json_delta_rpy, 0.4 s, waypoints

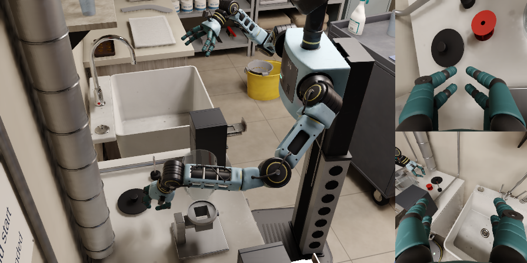R 433 -295 376, 68 49 -54, 60 -80 3, 112, tips 19 -66 131, 19 66 131, -19 66 131, -19 -66 131. L 621 307 90, 33 -32 -89, -93 3 -36, 15, tips 19 16 131, 19 -15 131, -19 -15 131, -19 15 131. Base. Camera 528 1241 1131, -5 -78 -62, -100 7 -1

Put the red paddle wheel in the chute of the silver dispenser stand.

{"right": {"position": {"x": 0.1, "y": 0.0, "z": 0.0}, "rotation": {"roll": 0.0, "pitch": -0.1, "yaw": 0.0}}, "left": {"position": {"x": -41.8, "y": -23.6, "z": -13.1}, "rotation": {"roll": -8.2, "pitch": 21.1, "yaw": 4.3}, "thumb": {"thumb_x": 0.0, "thumb_y": 0.1, "thumb_z": 0.0}, "index": {"index_x": 0.0, "index_y": -0.3, "index_z": 0.1}, "middle": {"middle_x": 0.0, "middle_y": -0.3, "middle_z": 0.1}, "ring": {"ring_x": 0.0, "ring_y": 0.2, "ring_z": 0.1}}, "base": {"forward": -0.3, "left": 0.2, "turn_left": 0.0}}
